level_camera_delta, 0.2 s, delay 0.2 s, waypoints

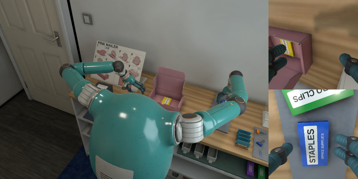R 600 1017 1033, 3 100 5, -89 0 46, 66, tips 0 -42 146, 12 41 146, -12 41 146. L 7 942 1079, 48 88 4, -79 41 46, 85, tips 0 51 146, 12 -51 146, -12 -51 147. Base. Camera 1890, -1 65 76, 100 1 0

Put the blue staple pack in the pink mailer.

R502522504501500500499t500501500i500499500m500499500 L500501500499500500501t500500500i500500500m500500500 B500500500
